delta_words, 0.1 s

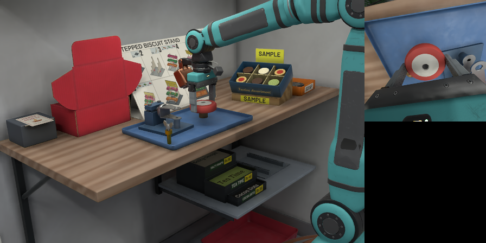R 55 403 1449, 0 100 1, -65 0 -76, 93. Camera 474, -1 30 95, 100 4 0

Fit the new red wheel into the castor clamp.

R left 3 near 61 tipaway 0 close 10
